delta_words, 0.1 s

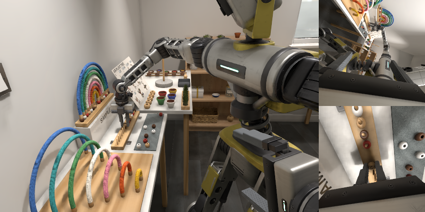R -207 536 964, 0 100 0, 99 0 -12, 20. L 141 258 295, -27 25 93, -15 -96 22, 110. Base. Camera 587, -2 42 91, 100 5 0

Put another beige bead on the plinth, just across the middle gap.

R down 13 open 11 L tipaway 0 B500500500
